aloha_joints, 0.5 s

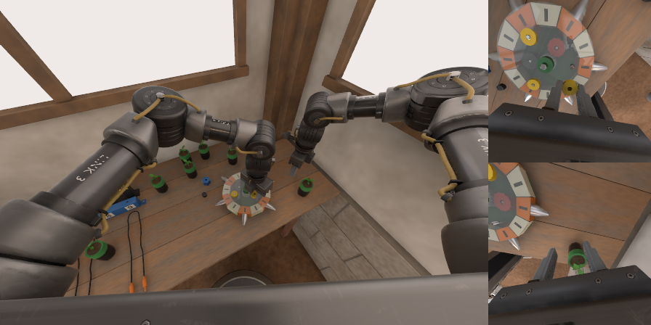R joints 98 29 -117 96 -66 4 105, 542 -243 972, 0 0 -100, 77 -63 0, 50. L joints 91 -11 -109 87 -71 2 143, 441 -60 951, 0 1 -100, -71 -71 0, 27. Torso joints 831. Base. Head -3 50. Camera 127 -4 1522, 64 -3 -77, -5 -100 0
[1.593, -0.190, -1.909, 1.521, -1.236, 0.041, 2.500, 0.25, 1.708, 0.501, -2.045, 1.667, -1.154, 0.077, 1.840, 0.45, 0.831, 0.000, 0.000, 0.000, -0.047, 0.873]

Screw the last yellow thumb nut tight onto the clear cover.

[1.529, -0.241, -1.916, 1.345, -1.236, 0.035, 2.683, 0.01, 1.706, 0.502, -2.045, 1.666, -1.153, 0.077, 1.838, 0.45, 0.831, 0.000, 0.000, 0.000, -0.046, 0.873]
